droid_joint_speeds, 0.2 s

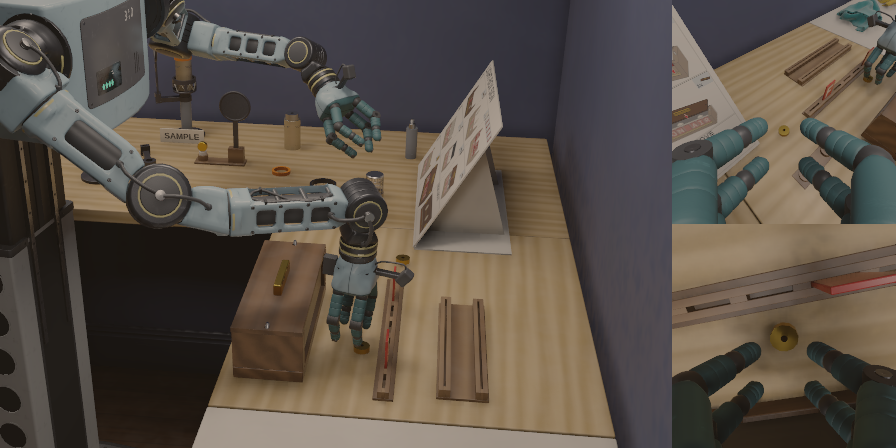R joints 45 -2 -40 49 28 -90 121, 538 -68 44, -6 0 -100, -1 -100 0, 35, tips 19 -25 131, 19 26 131, -19 25 131, -19 -25 131. L joints -37 54 26 123 85 -42 56, 452 319 208, 67 -47 -58, -57 -82 0, 25, tips 18 20 131, 19 -21 131, -19 -20 131, -19 20 131. Torso joints 789. Base. Camera 880 -1381 895, -24 86 -44, 96 28 1

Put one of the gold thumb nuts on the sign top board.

[0.00, -0.02, -0.01, -0.10, -0.01, 0.09, -0.03, 0.69, 0.000, 0.000, 0.000, 0.000, 0.000, 0.000, 0.000, 0.000, 0.000, 0.000, 0.000, 0.000, 0.00, 0.00, 0.00, 0.00, 0.00, 0.00, 0.00, 0.78, 0.000, 0.000, 0.000, 0.000, 0.000, 0.000, 0.000, 0.000, 0.000, 0.000, 0.000, 0.000, 0.000, 0.000, 0.000, 0.00]
